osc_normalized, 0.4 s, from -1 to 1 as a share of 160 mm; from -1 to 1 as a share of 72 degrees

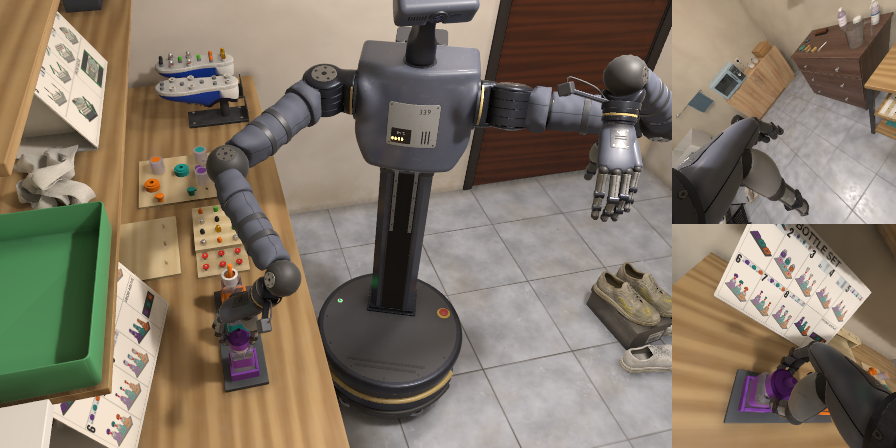R 611 -327 123, 0 0 -100, 3 -100 0, 38, tips 14 20 124, 24 73 125, 5 73 125, -10 43 56, -22 41 51. L 421 355 471, 0 0 -100, -100 0 0, 96, tips 15 12 123, 21 -106 124, 4 -106 125, -13 -107 122, -28 -104 102. Base. Camera 1352 -10 1184, -73 -10 -68, -15 99 1

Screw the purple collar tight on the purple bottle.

[-0.004, -0.001, 0.001, -0.001, -0.002, -0.012, 0.52, 0.000, 0.000, 0.000, 0.000, 0.000, 0.000, 0.000, 0.000, 0.000, 0.000, 0.000, 0.000, 0.000, 0.000, 0.000, 0.000, 0.000, 0.000, 0.000, 0.000, 0.000, -1.00, 0.000, 0.000, 0.000, 0.000, 0.000, 0.000, 0.000, 0.000, 0.000, 0.000, 0.000, 0.000, 0.000, 0.000, 0.000, 0.000, 0.000, 0.000]
